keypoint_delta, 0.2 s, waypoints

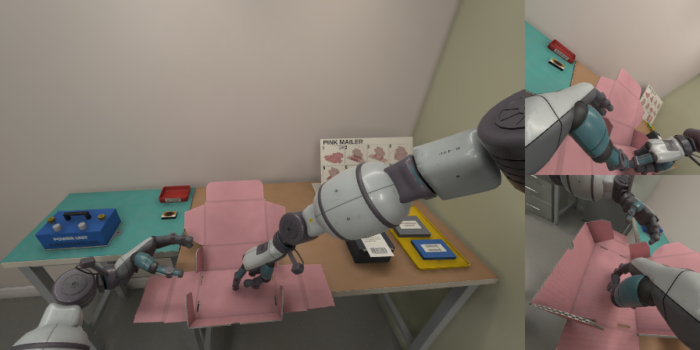R -3 663 433, 8 100 -3, -98 9 18, 0, tips 44 95 117, 40 136 150, 8 50 80. L -237 571 462, 98 20 4, 5 -7 -100, 98, tips 22 1 154, 30 -117 155, 6 -118 154. Base. Head 9 32. Camera 685, 0 53 85, 100 0 0

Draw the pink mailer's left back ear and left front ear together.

R496509500511498499511499499t501500500i499494502m500500500 L526503504499500505500500496t500500500i500500500m500500500 B500500500
